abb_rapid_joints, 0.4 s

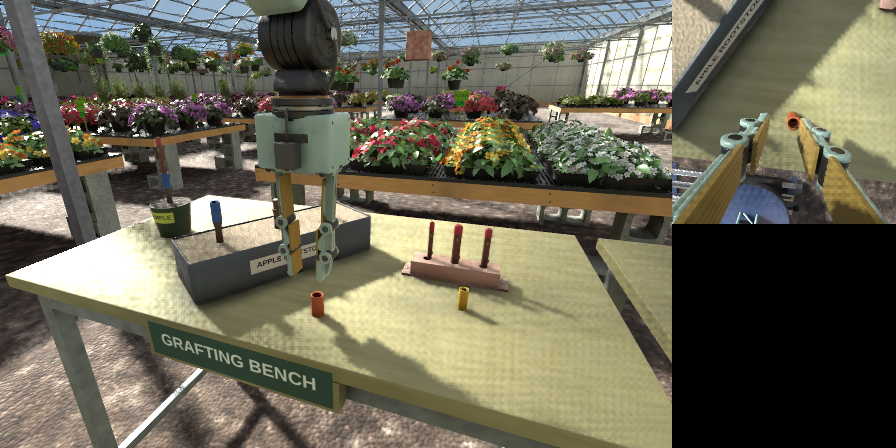R joints 8 45 101 1 34 -10, 813 -109 899, 0 1 -100, 0 -100 -1, 40. Torso joints 147. Camera 335 -364 1173, 86 37 -36, 39 -92 -2
MoveAbsJ [8.2,45.1,100.9,1.2,34.2,-9.5], vmax, fine, tool0;
g_MoveTo 40.0;
Set_torso [147.4];

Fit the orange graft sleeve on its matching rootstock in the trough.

MoveAbsJ [9.1,46.3,101.5,0.1,32.2,-9.4], vmax, fine, tool0;
